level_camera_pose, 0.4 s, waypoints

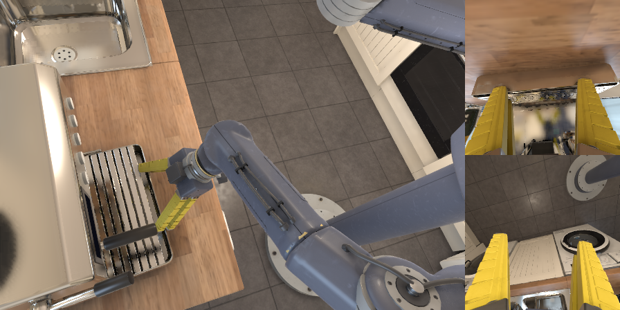R 414 499 819, 0 100 0, -6 0 -100, 110. L -53 686 191, -60 77 -23, 35 0 -94, 110. Camera 1643, 17 90 41, 98 -18 0
R603625455500600500494500400110 L487672298440577477535500406110

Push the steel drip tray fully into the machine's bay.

L471672292440577477535500406110
